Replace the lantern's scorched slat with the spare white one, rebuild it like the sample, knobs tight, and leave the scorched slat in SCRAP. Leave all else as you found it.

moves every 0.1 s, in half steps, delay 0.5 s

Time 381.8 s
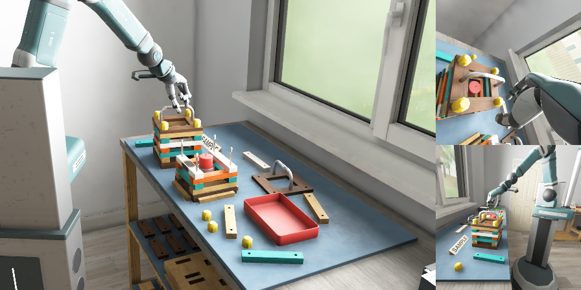C523 R475620617525597495547492588023t515520624i515573625m507543574e405512546

R516512416508534510500
R511512416508534510500
R507516421507532508500
R506526444505522504500
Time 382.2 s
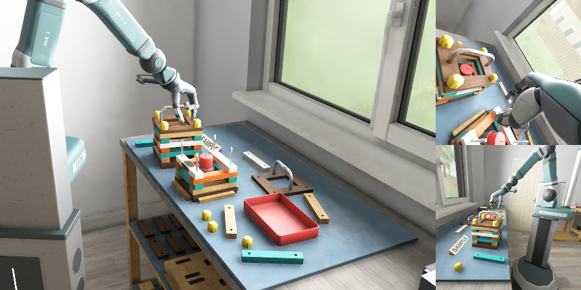C523 R480622599515599496569493572023t515520624i515573625m507543574e404511541

R505536472501510502500
R503526489
hold
R499500498500500500500
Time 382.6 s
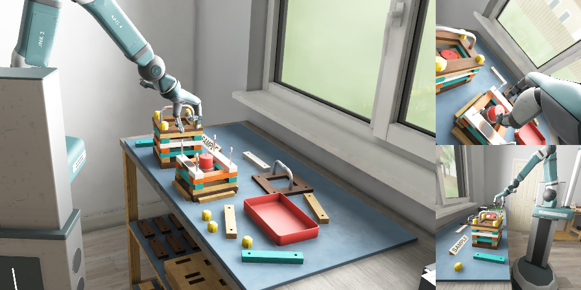C523 R482625582507600499585494552023t515520624i515573625m507543574e403510536

hold
R500504500
R500516500t501504500i500495500m500500499
R497532499t501502500i500498500m499500500
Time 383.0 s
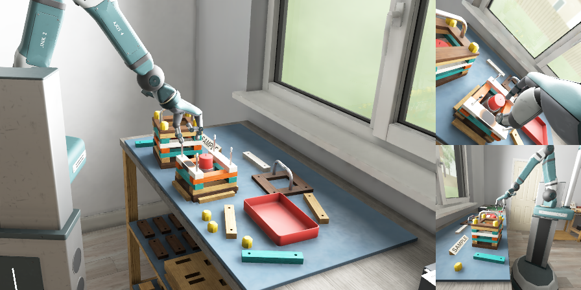C523 R482631577505600501589495546023t515520624i515573625m507543574e406511536

R498550501t501506499i501494499m500500499
R500560500t500500501i500501500m500500501
R500562500t500499500
R500560500
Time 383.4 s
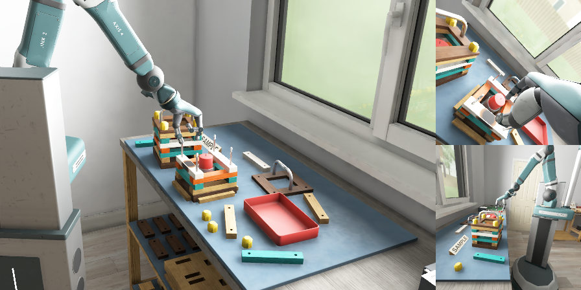C523 R482631577505600501589495545022t515521624i515573625m507543574e406511536

R500552500t500499500
R500540500
R500522500
hold
